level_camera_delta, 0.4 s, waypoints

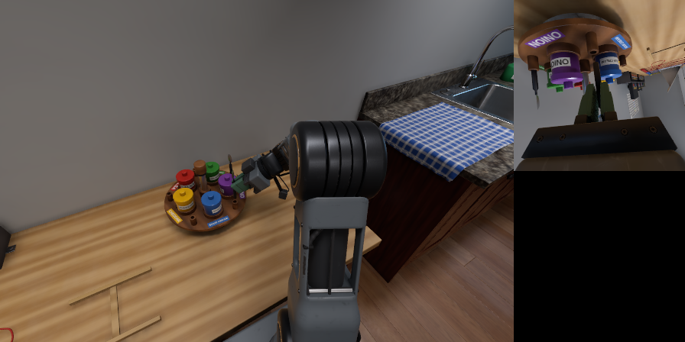R -56 504 505, -76 65 3, -4 -1 -100, 8. Base. Camera 660, 0 66 75, 100 0 0

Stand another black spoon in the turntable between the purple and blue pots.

R498511501500500500492 B500500500
